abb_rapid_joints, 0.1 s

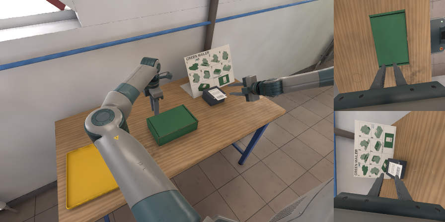R joints 102 68 -120 125 -157 55 -2, 674 -391 181, 82 -4 -57, -57 3 -82, 40. L joints 92 16 -90 65 91 -91 -41, 740 87 180, 0 0 -100, -100 1 0, 27. Torso joints 698. Base. Camera 170 303 762, 64 -32 -70, -47 -88 -3
T_ROB_R: MoveAbsJ [102.3,68.3,-119.7,124.8,-156.5,55.0,-1.7], vmax, fine, tool0;
T_ROB_R: g_MoveTo 39.8;
T_ROB_L: MoveAbsJ [92.4,15.7,-89.9,65.4,91.5,-91.3,-40.9], vmax, fine, tool0;
T_ROB_L: g_MoveTo 26.8;
Set_torso [697.5];
Set_base [0.0,0.0,0.0];

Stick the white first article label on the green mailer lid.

T_ROB_R: MoveAbsJ [102.0,68.3,-119.9,124.6,-157.1,54.8,-1.4], vmax, fine, tool0;
T_ROB_L: MoveAbsJ [92.2,15.8,-90.1,65.6,91.4,-91.0,-40.8], vmax, fine, tool0;
Set_torso [669.7];
Set_base [0.1,0.0,0.0];
